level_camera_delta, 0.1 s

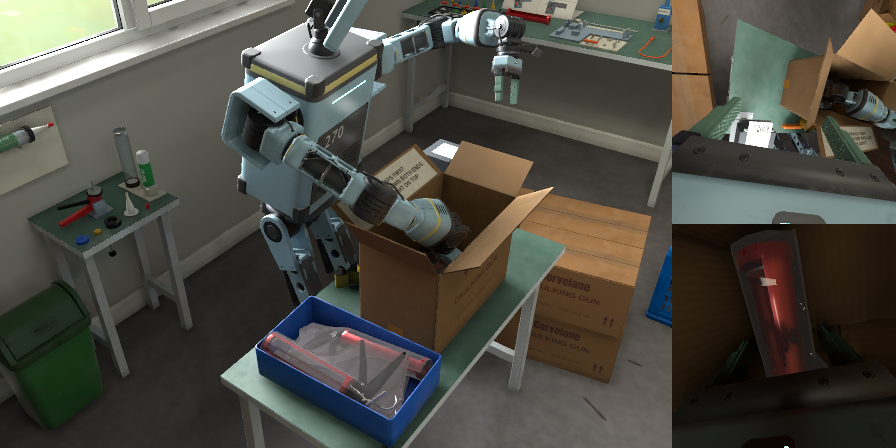R 255 1256 1554, -15 93 35, 73 34 -59, 85. L 486 833 1823, -4 88 -48, -57 -41 -71, 110. Base. Camera 1293, -2 57 82, 100 3 0

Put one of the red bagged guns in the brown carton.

R500497500500500500501 L500500500 B500500500
